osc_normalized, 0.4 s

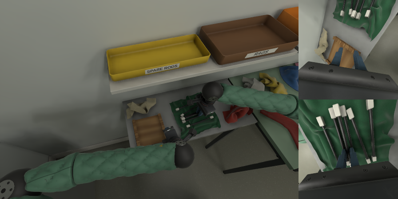R 707 -123 24, 0 0 -100, 99 14 0, 12. L 615 87 74, 62 -5 -79, -78 -21 -59, 34. Base. Camera 417 211 748, 52 -9 -85, -21 -98 -3

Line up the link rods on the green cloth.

[-0.002, 0.003, 0.079, 0.000, 0.000, 0.000, 0.77, 0.000, 0.000, 0.000, 0.000, 0.000, 0.000, 0.38, 0.000, 0.000, 0.000]
